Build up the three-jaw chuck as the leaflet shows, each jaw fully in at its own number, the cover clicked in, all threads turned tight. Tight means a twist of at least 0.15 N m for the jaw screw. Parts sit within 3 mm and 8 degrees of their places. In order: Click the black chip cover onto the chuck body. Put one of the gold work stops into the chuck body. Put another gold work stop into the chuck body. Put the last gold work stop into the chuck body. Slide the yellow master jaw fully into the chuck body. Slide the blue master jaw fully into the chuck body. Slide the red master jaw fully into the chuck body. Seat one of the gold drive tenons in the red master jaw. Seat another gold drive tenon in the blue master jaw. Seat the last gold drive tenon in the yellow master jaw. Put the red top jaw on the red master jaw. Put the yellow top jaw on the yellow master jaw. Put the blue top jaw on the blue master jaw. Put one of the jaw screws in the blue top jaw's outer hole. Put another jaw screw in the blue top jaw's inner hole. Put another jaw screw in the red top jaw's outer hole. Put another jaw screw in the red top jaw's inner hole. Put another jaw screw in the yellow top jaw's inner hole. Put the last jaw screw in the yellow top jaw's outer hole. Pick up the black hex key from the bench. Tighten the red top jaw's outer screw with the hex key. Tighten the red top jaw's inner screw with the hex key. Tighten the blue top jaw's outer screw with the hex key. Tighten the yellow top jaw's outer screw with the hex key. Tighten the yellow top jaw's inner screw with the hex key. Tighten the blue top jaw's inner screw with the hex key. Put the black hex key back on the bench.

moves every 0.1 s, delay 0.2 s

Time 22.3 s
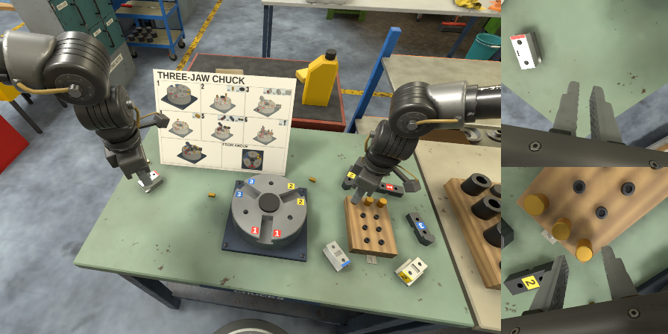C552 R574647340500600500439500421038e617544314 L435622336500600500545500411014e384529312

R500510500
hold
hold
R500500499501500500462
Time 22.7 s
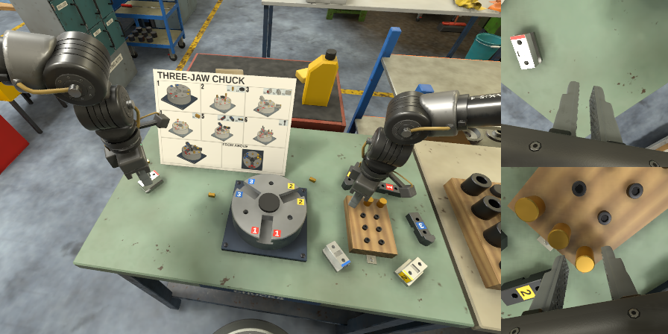C552 R574651340500600500439500421038e617546314 L435622336500600500545500411014e384529312

hold
hold
hold
hold
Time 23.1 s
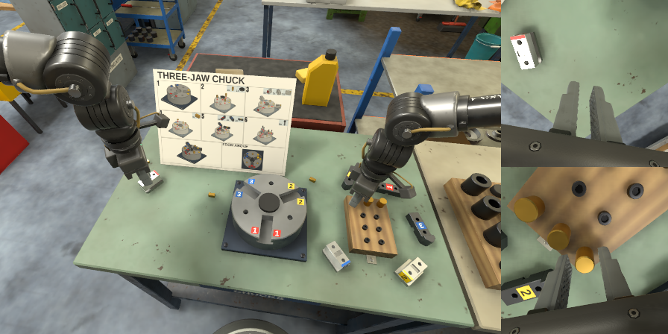C552 R574651340500600501439500421019e617547314 L435622336500600500545500411014e384529312

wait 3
R500493500 L494500500500498500500
R498487500 L489500501500497500500
R491480499500498500500 L485500501500496500500
R481477497500495499500 L484500501500496500500
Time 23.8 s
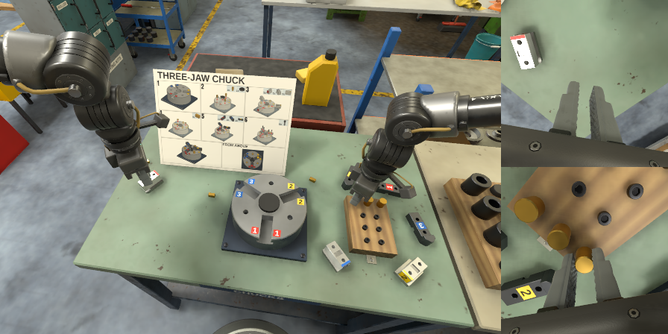C552 R574650339500600501439500421018e617545313 L434622336500600500547500412014e383529311

R467475494500491500500 L484500502500496500500
R455476491499487500500e470482516 L485500502500496500500
R449478490499485500500e463481518 L490500501500497500500
R446478490500484500500
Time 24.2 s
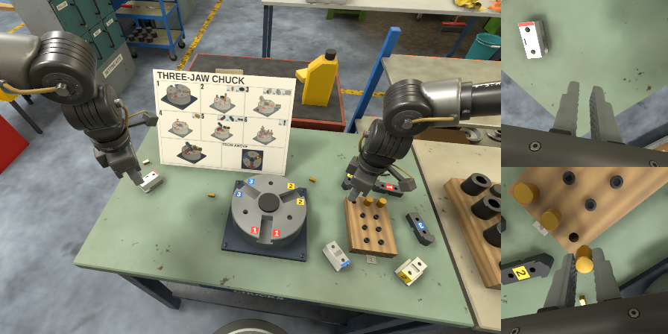C552 R565642338500600501445501416018e611540317 L428622336500600500551500414014e379529309

R445477489500484500500
R447477489500485500500
R446478489500485500500
R445480489500484500500e451483510
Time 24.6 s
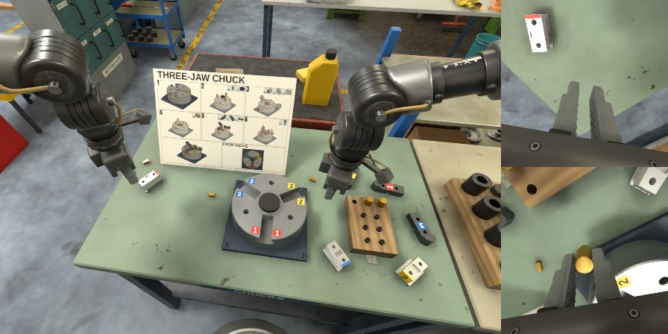C552 R545632334500600500464500407018e595533323 L427622336500600500553500415014e378529308

R443485489500483500500e447487509 L500500500
R443492489500484500500e446492507
R442499489500484500500e446500506
R444506489500484500500e444504503
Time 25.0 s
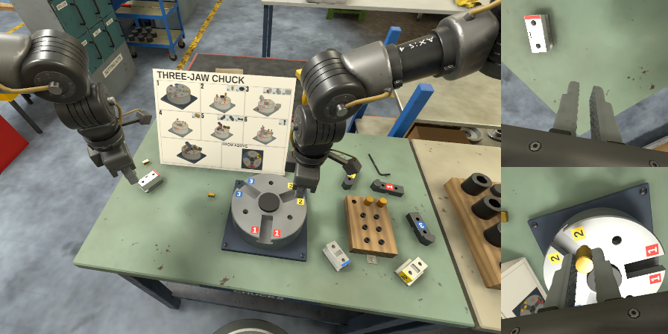C552 R526626330500600500482501402018e579528326 L427622336500600500553500415014e378529308

R451511491500486501500
R460514492500488501500
R471512494500491501500
R480510496500494500500
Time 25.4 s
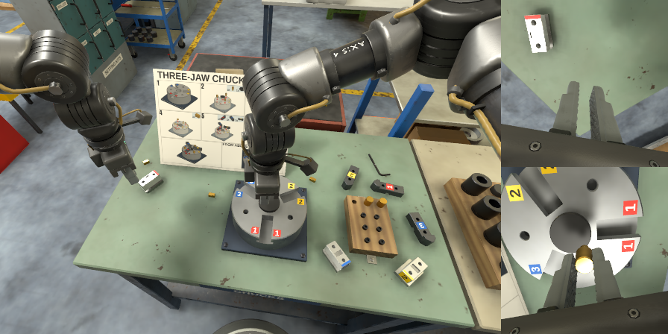C552 R503628326500600500505500400018e555531328 L427622337500600500553500415014e378529308

R489506498500497500500
hold
hold
hold
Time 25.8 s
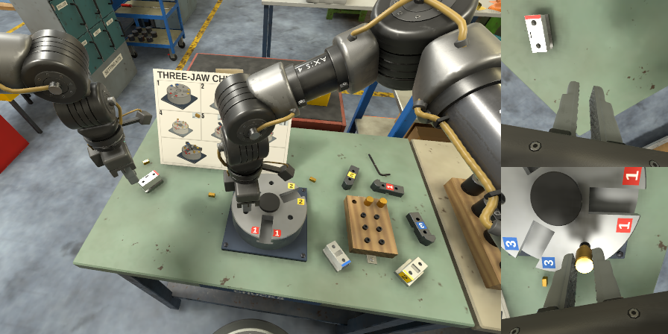C552 R495632324500600500512500401018e549533327 L427622337500600500553500415014e378529308

hold
hold
R500503500
R500507500
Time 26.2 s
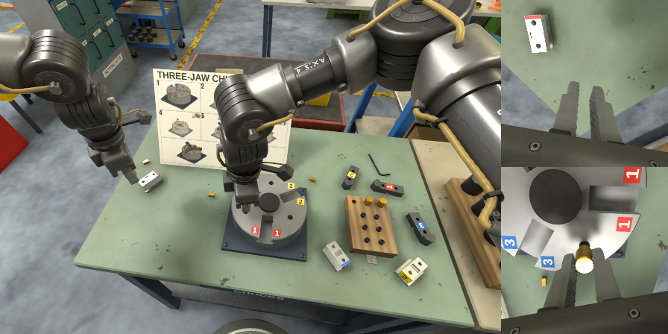C552 R495632324500600500512500401018e549533327 L427622337500600500553500415014e378529308

R500511500
R500511500
R501511499
R501510500
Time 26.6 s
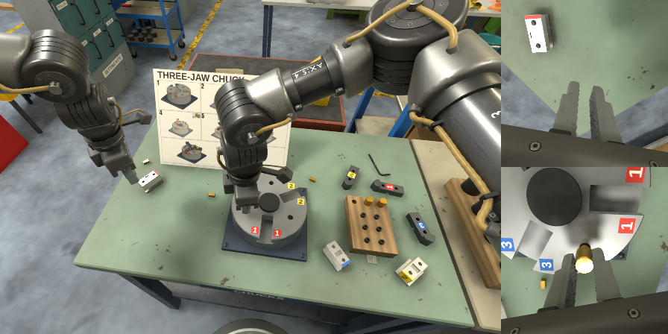C552 R495635324500600500512500401019e549536328 L427622337500600500553500415014e378529308

hold
R500502500
hold
hold
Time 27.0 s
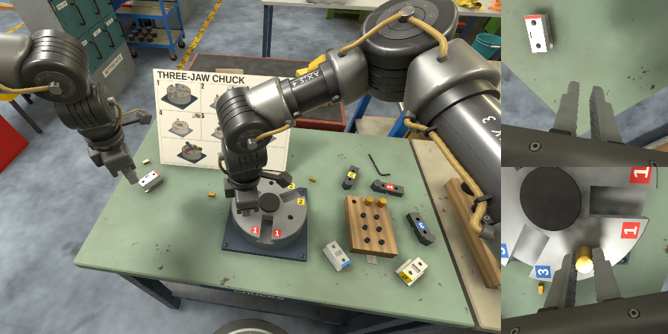C552 R496638324500600500512500401018e549538328 L427622337500600500553500415014e378529308

R500500500500500500511
hold
hold
hold
R500497499
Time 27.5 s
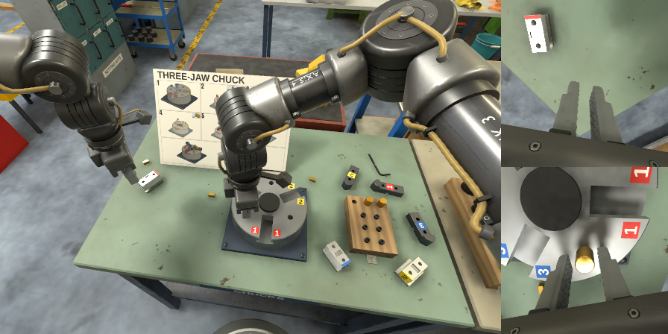C552 R495638324500600500512500401029e548538328 L427622337500600500553500415014e378529308

R500491499
R502484500500501500508
R506478501500502500500
R518481503500504500500e520482500
R533492505500508500500e533490502
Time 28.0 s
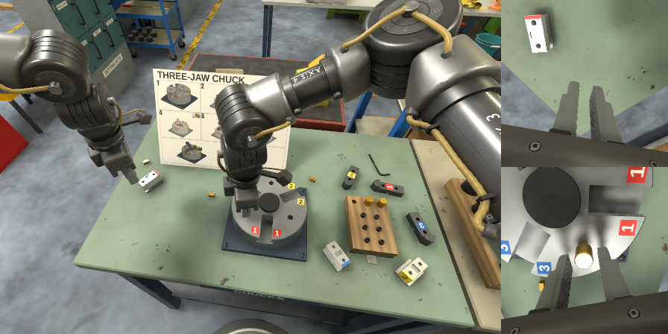C552 R496635324500600500512500401030e549536328 L427622336500600500553500415014e378529308

R548502508500512500500e545499503
R555508508500514500500e552505502
R557508509500515500500e553504499
R556508508500515500500e554504496
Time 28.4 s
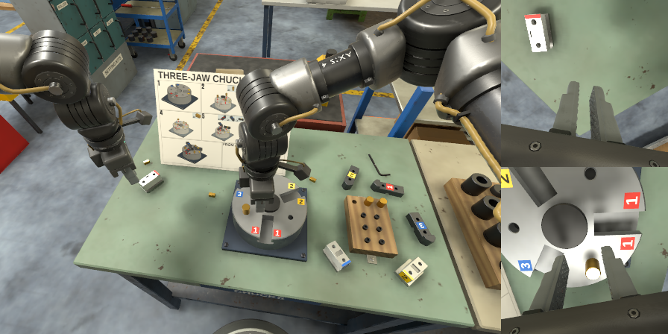C552 R506631326500600500502500400037e560532329 L427622337501600500553500415014e378529308

R555507509500514500500e552504493
R555508508500514500500
R555508508500514500500
R556508509500515500500
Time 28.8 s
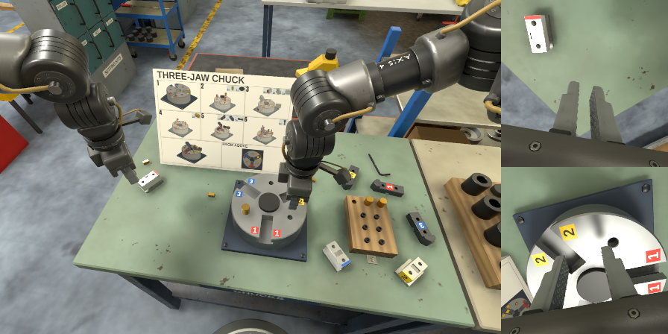C552 R531634330500600500480500402037e586534326 L427622337500600500553500415014e378529308

R556508509500514500500
R556508509500514500500e547505480
R555508508500514500500e542503479
R555507509500515499500
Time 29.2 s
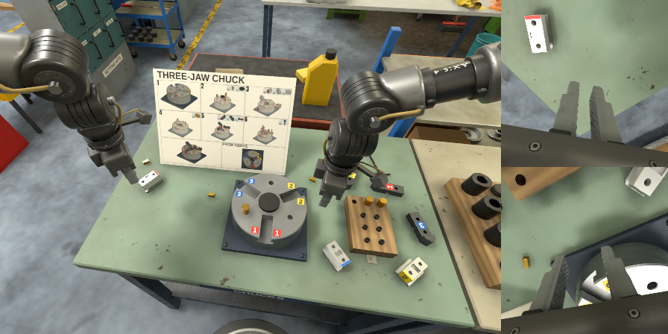C552 R549637333499600500464500407037e601537322 L427622336500600500553500415014e378529308

R552507508500513499500
R545506507500511500500
R536505505500509500500
R526504504500507500500e518509487
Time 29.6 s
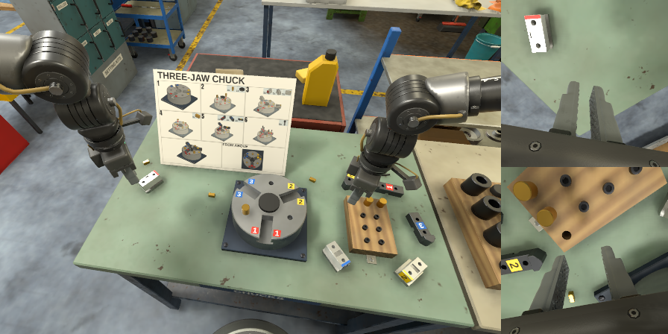C552 R573641337500600500446500416037e620539311 L427622337500600500553500415014e378529308

R516502502500505499500e511510492
R507501502
R502500501
hold
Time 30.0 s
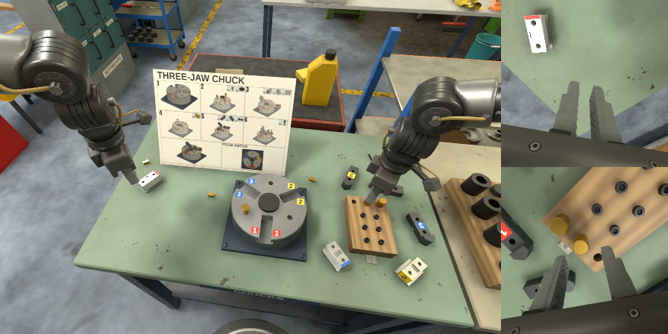C552 R582642338500600500438500421037e625542307 L427622337500600500553500415014e378529308

hold
R500505499
R500511499
R501515499
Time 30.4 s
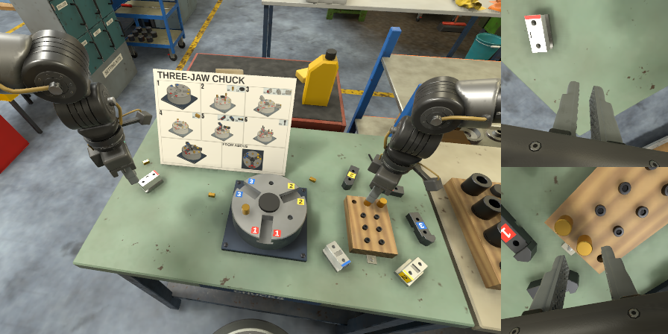C552 R583643338500600500438500421037e625543308 L427622337500600500553500415014e378529308

R501515500
R500516500500500501500
R499515500
R500509500
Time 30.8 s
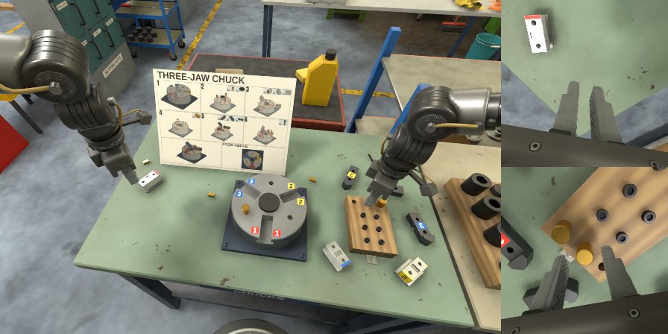C552 R583649338500600500438500421037e625547308 L427622336500600500553500415014e378529308

R500503500
hold
R500500499500500500462
hold
R500500500
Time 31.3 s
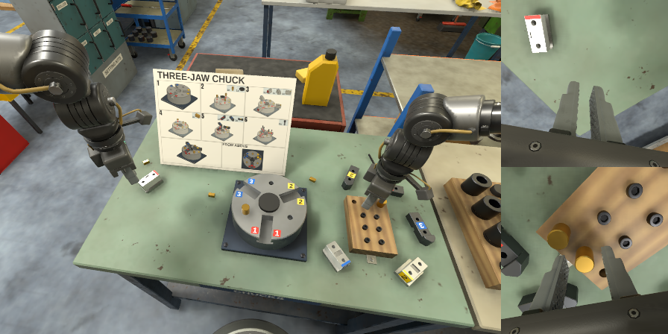C552 R583651338500600500438500421037e625548308 L427622337500600500553500415014e378529308

hold
hold
hold
hold
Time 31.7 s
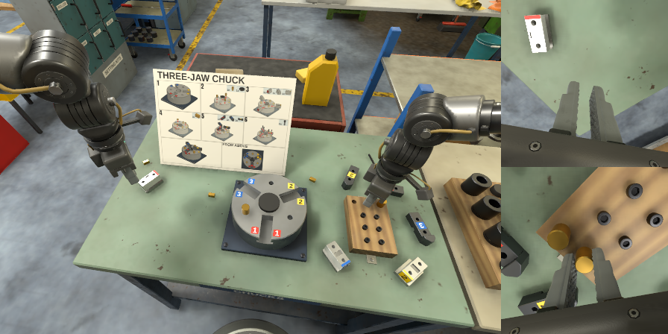C552 R583651338500600500438500421018e625548308 L427622337500600500553500415014e378529308

hold
R500493500
R499486500500499500500
R492479501500498500500
R483477502500496500500
R467476504500493500500e479483515
R456476505500491499500e470482521
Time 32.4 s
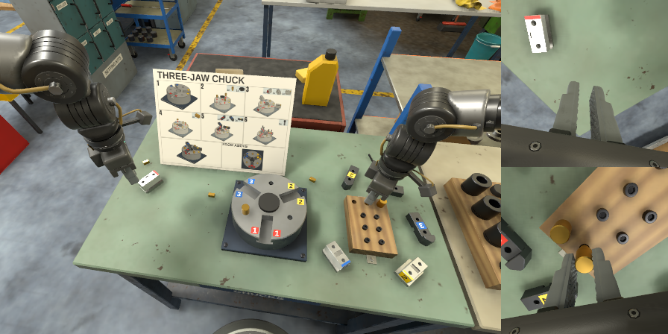C552 R581646339499600500440500420018e623545309 L427622337500600500553500415014e378529308

R448477506500489499500e460483525
R446478507500489500500e459485523
R445480507500488500500e456486522
R444483507500488500500e452489521
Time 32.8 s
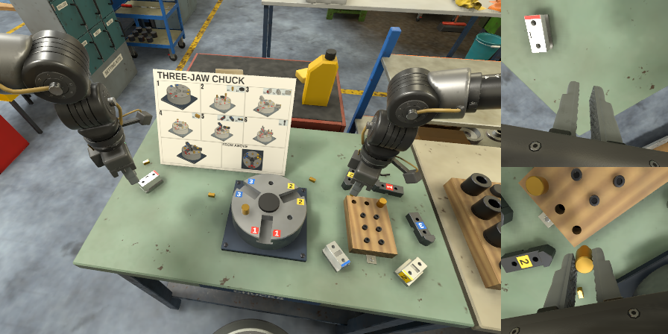C552 R564637340500600500450500413018e610538317 L427622336500600500553500415014e378529308

R443489506500487500500e451492519
R441493507500487501500e449495517
R441497508500487501500
R442500508500488500500
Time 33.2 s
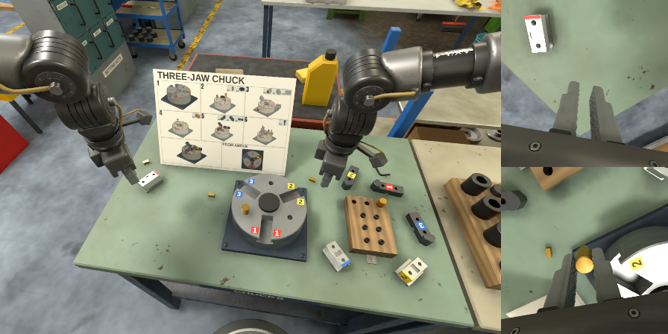C552 R545631343500600500463500407018e596535323 L427622337500600500553500415014e378529308

R449502506500489500500
R456502504500491500500
R468502504501493500500
R477501503501495500500
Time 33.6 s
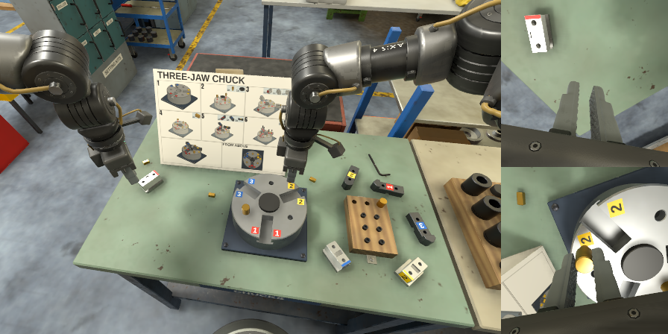C552 R521631346500600500480500402018e572536329 L427622336500600500553500415014e378529308

R489501502
R496500500500499501500
R500500500
hold
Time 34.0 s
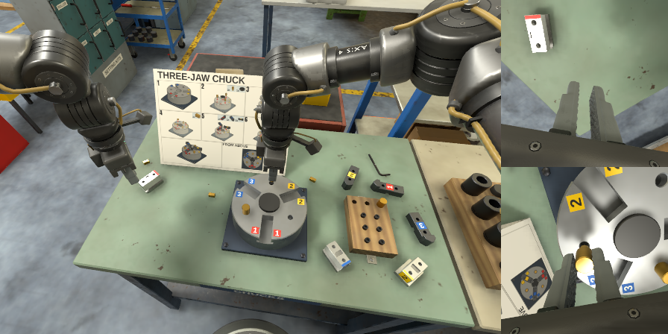C552 R513632347500600500486500401018e566537329 L427622337500600500553500415014e378529308

hold
R500502500
R500504500
R501507500
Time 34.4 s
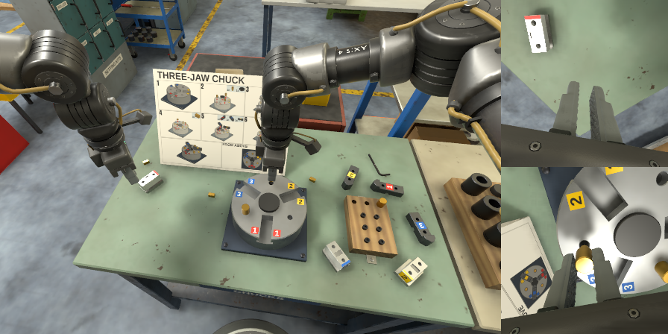C552 R513632347499600500486500401018e566537329 L427622337500600500553500415014e378529308

R501509500500501499500
R501511500
R500511500
R500509500
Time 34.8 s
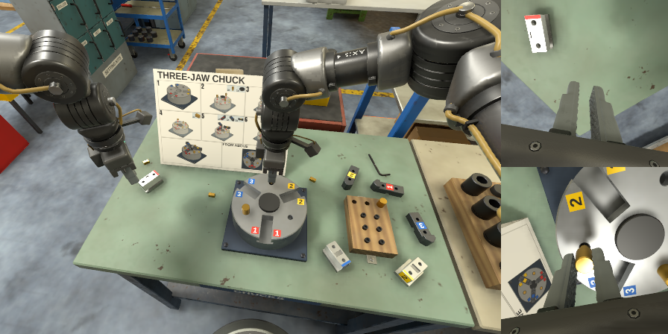C552 R513635347500600500485500401018e565539330 L427622337500600500553500415014e378529308

R500506500e497500500
R500503500e499499500
hold
hold
